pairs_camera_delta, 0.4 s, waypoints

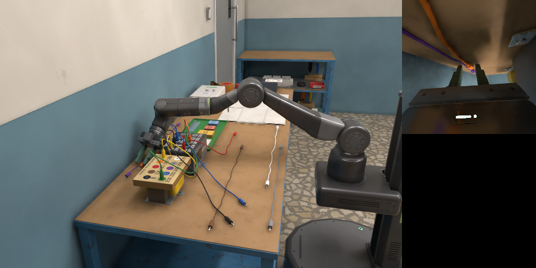R -239 111 1361, -39 85 -35, 84 18 -51, 30. Base. Camera 628, -3 -93 -38

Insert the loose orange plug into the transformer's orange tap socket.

position x=+0 y=+5 z=+1 rotation rx=+0.0 ry=+0.0 rz=+0.2 grip=-30 | base forward=+0 left=+0 turn_left=+0.0
